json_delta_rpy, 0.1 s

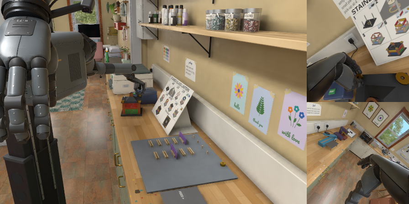R 479 -500 530, -1 0 -100, 50 -87 -1, 96, tips 17 -13 122, 29 106 123, 6 107 125, -18 107 121. L 74 847 126, 2 -2 -100, -63 -78 0, 15, tips 15 -29 124, 25 -59 124, 6 -62 125, -14 -43 56. Base. Camera 740 -762 660, -31 89 -32, 94 33 0

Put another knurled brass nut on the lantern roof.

{"left": {"position": {"x": 0.4, "y": -0.3, "z": -2.2}, "grip": 0.00}}
